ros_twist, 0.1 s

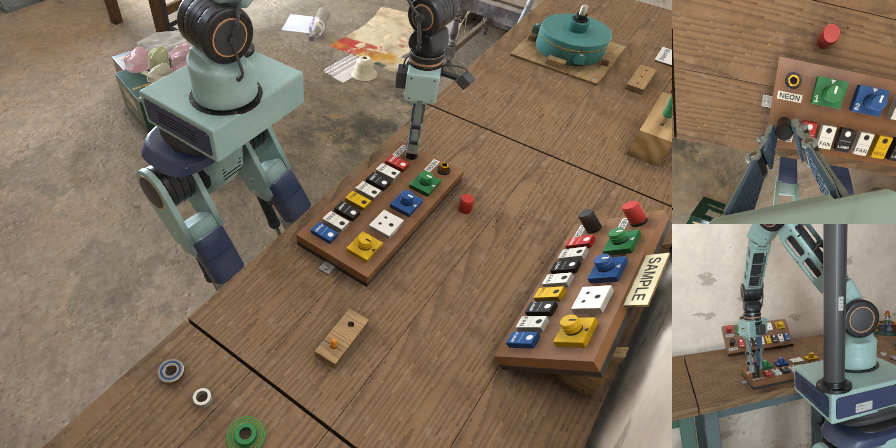R 364 210 76, 0 0 -100, 45 -89 0, 27. Base. Camera 770 -602 777, -41 54 -74, 79 61 2

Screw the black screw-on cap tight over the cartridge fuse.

twist: {linear: {x: 0.000, y: 0.000, z: 0.000}, angular: {x: -0.03, y: 0.03, z: -0.02}}
gripper: {position: 0.042}
cmd_vel: {linear: {x: 0.000, y: 0.000}, angular: {z: 0.00}}
